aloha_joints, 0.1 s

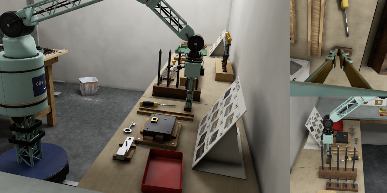R joints -4 65 65 0 50 3, 1023 67 804, 0 0 -100, -1 100 0, 10. Torso joints 150. Base. Camera 1087 -1349 1362, -20 91 -35, 97 23 4
[-0.067, 1.135, 1.138, 0.000, 0.871, 0.060, 0.05, 0.150, 0.000, 0.000, 0.000]

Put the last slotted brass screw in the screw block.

[-0.067, 1.135, 1.137, 0.000, 0.872, 0.060, 0.14, 0.150, 0.000, 0.000, 0.000]
